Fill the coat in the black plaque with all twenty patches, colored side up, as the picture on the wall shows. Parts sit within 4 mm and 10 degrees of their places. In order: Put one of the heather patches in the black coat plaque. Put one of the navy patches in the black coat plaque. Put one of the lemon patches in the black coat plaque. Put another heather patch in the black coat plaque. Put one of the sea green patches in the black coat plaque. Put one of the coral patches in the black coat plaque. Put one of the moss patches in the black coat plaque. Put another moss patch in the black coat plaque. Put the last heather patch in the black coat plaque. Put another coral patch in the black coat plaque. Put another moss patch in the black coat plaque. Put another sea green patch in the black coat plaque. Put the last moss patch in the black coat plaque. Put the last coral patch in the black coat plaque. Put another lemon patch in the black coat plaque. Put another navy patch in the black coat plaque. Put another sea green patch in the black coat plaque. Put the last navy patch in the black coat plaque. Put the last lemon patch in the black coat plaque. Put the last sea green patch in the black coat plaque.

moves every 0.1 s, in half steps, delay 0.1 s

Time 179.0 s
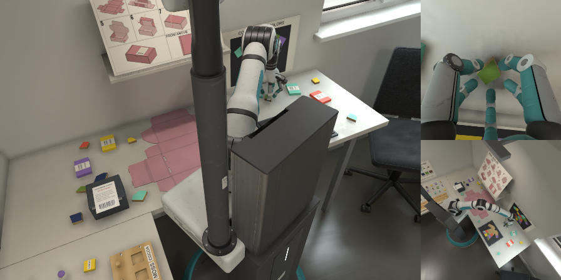C543 R558716560500600499405500531048t500468647i531490646m519526646r481526647l469490647e532607473

R499510497
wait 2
Rt500502500i499500500m500499500r501498500l502501500
Rt500505500i496501500m498496500r503496500l505502500
hold
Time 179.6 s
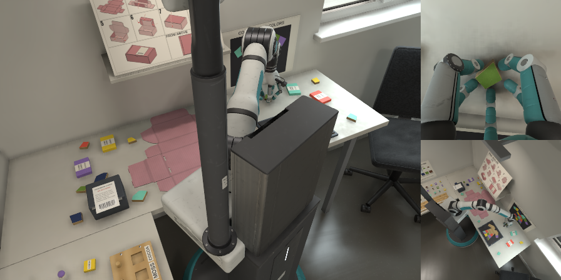C543 R558718560500600499405500531045t500470647i530490646m518525646r482525647l471491647e532608474

Rt500505500i496501500m498497500r503496500l506501500
Rt500505500i496501500m497497500r503496500l506501500
Rt500505500i499501500m497497500r503496500l501500500
Rt500499500i501500500m497497500r503496500
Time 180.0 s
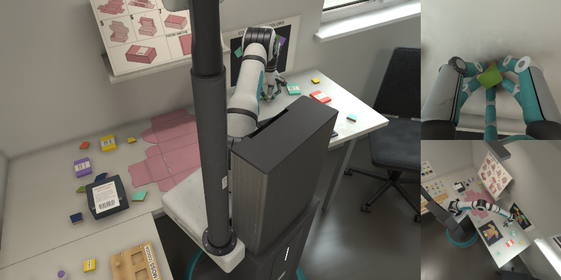C543 R558718560500600499405500531036t500475647i528492647m515521646r485521647l475492648e532608474

Rt500499499m498496500r500499499
Ri500499500m498496500r500500499
Rm497496500
Rt500503499i496501499m498498499r503496499l505501498
